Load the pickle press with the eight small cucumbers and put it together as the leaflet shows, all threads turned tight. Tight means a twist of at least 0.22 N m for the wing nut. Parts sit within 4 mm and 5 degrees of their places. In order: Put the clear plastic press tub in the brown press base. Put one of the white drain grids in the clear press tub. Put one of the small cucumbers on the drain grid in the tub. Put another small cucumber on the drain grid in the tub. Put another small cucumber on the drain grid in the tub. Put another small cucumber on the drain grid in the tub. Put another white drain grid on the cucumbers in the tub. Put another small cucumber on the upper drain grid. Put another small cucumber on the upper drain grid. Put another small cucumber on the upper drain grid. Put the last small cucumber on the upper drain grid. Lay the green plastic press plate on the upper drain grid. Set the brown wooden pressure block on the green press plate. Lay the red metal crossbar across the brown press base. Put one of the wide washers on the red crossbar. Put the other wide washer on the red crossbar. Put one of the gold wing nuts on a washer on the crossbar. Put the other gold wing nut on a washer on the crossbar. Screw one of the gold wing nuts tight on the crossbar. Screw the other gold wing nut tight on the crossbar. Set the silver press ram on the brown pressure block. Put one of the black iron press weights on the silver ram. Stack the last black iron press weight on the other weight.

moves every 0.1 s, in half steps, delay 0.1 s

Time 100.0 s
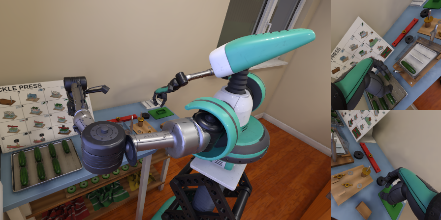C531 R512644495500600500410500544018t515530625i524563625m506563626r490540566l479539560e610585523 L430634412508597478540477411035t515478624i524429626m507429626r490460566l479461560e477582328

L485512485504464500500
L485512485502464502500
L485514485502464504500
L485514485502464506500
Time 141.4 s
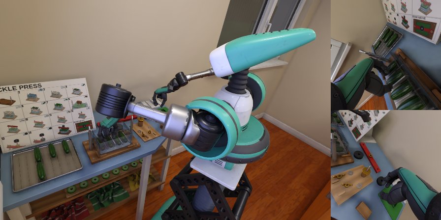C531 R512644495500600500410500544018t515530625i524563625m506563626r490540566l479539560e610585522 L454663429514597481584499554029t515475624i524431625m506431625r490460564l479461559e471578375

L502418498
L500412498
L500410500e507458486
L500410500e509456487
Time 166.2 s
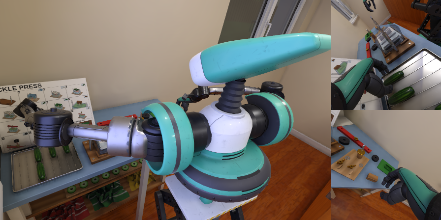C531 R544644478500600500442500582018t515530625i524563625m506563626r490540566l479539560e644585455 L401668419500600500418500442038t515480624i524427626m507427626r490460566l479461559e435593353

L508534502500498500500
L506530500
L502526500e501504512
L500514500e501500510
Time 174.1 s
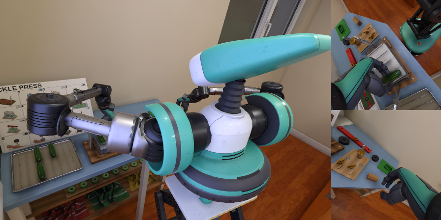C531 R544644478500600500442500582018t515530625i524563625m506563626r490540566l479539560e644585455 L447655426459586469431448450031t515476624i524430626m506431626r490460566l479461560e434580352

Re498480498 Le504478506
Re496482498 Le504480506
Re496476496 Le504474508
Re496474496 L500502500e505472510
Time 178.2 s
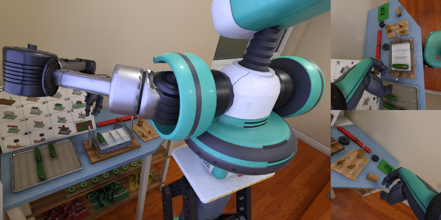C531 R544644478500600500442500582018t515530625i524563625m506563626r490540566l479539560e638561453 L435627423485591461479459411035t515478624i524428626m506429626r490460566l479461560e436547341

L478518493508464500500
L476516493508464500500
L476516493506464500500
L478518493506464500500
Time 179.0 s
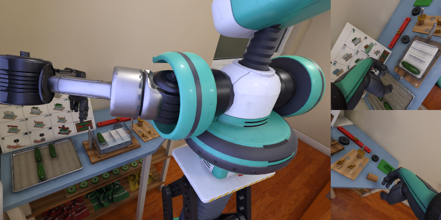C531 R544644478500600501442500582018t515530625i524563625m506563626r490540566l479539560e638562453 L426634421505595468525468409035t515478624i524428626m506429626r490460566l479461560e436549335

L478518493506464500500
L478516493506464500500
L478516493506464502500
L478516493504464504500
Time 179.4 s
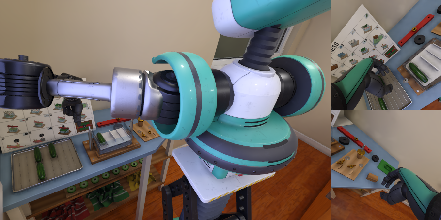C531 R544644478500600501442500582018t515530625i524563625m506563626r490540566l479539560e638562453 L421639420515596477552472419035t515478624i524428626m506429626r490460566l479461560e436551333

L480516493502464506500e498498508
L480518493502464506500
L480516493502464508500
L480518493500464508500
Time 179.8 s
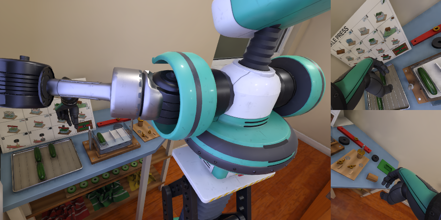C531 R544644478500600501442500582018t515530625i524563625m506563626r490540566l479539560e638562453 L417642419517597482571476433035t515478624i524428626m506429626r490460566l479461560e436551334

L480516495500464508500
L480518493500462508500
L480518493500462508500
L480518493500464506500
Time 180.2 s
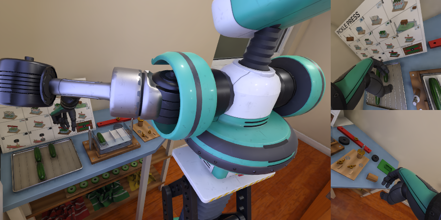C531 R544644478500600501442500582018t515530625i524563625m506563626r490540566l479539560e638562453 L412646418515598487587481455035t515478624i524428626m506429626r490460566l479461560e436552338

L480516493502464508500
L480516493502464508500
L480516495500464508500e502502530
L482518495500464506500e502504534
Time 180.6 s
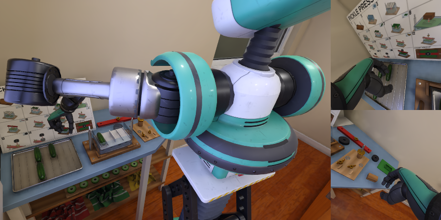C531 R544644478500600501442500582018t515530625i524563625m506563626r490540566l479539560e638562453 L408650416513599493597486481035t515478624i524428626m506429626r490460566l479461560e436554342

L480516495500464508500e504506530
L480518493500464508500e504512530
L480516495500464508500e506510530
L482520493500464506500e506516534
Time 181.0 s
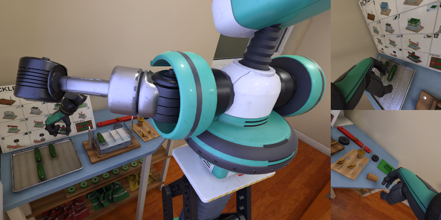C531 R544644478500600501442500582018t515530625i524563625m506563626r490540566l479539560e638562453 L403653416509600496599491507035t515478624i524428626m506429626r490460566l479461560e437555349

L480516495502462506500
L482518493500462508500
L484516493500464508500
L484514495500466508500
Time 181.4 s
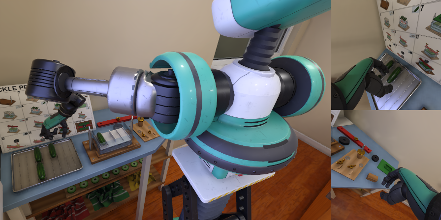C531 R544644478500600501442500582018t515530625i524563625m506563626r490540566l479539560e638562453 L399658414505600499594496535035t515478624i524428626m506429626r490460566l479461560e439559356

L486516497500468506500
L488520497500472506500
L490528497500482504500
L492534496
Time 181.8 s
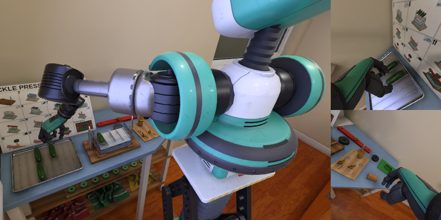C531 R544644478500600501442500582018t515530625i524563625m506563626r490540566l479539560e638562453 L395662413500600500583500556035t515478624i524428626m506429626r490460566l479461560e441564362

L496524498
hold
L500500500
hold
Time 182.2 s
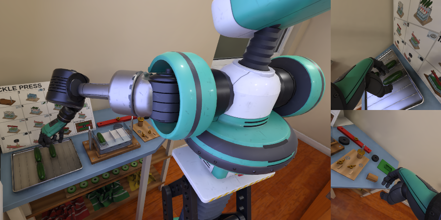C531 R544644478500600501442500582018t515530625i524563625m506563626r490540566l479539560e638562453 L394667413500600500581500558035t515478624i524428626m506429626r490460566l479461560e443567365

hold
L494512498500502500500
L488524495
L488532495
L492534496500502500500
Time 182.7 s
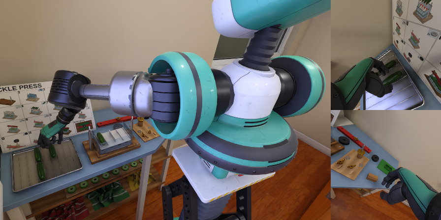C531 R544644478500600501442500582018t515530625i524563625m506563626r490540566l479539560e638562453 L393670412500600500582500558035t515478624i524428626m506429626r490460566l479461560e445571367

L496532496
L500524498
L500514500
hold
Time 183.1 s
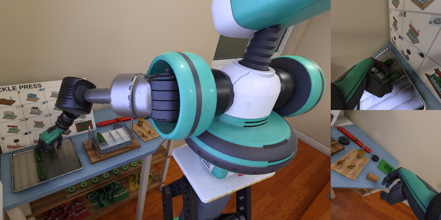C531 R544644478500600501442500582018t515530625i524563625m506563626r490540566l479539560e638562453 L392676412500600500582500557035t515478624i524428626m506429626r490460566l479461560e447575368

hold
L500498500t500497500i500505500m500504500
Lt500494500i500507500m500506500
Li500507500m500506500
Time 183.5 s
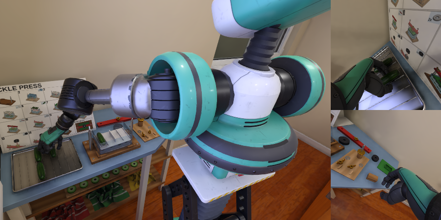C531 R544644478500600501442500582018t515530625i524563625m506563626r490540566l479539560e638562453 L392677412500600500582500557031t515477624i524431626m506431626r490460566l479461560e447575369

Lt500495500i500507500m500506500
Lt500499500i500503499m500502499
Lt501495498i499504498m500503498r500500499l500500499
Lt501490497i499506498m500504498r500500497l500500497
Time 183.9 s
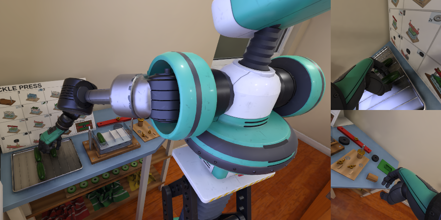C531 R544644478500600501442500582018t515530625i524563625m506563626r490540566l479539560e638562453 L392677412500600500582500557024t515474625i524435626m506435626r490460566l479461560e447575369

Lt501489497l501500497
Lr500500497
Lr500500497l501499498
Lt501491498l500500498
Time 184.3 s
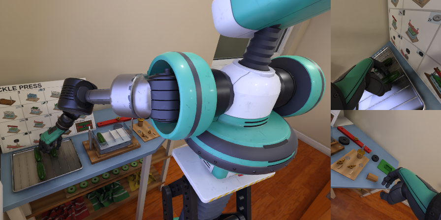C531 R544644478500600501442500582018t515530625i524563625m506563626r490540566l479539560e638562453 L392677412500600500582500557022t515472624i524435626m507435625r490460562l479461556e447575369

Lr500500497l500500498
Lr500500497l500500498
L500496500
L500476500r499499498l500499498e490476495
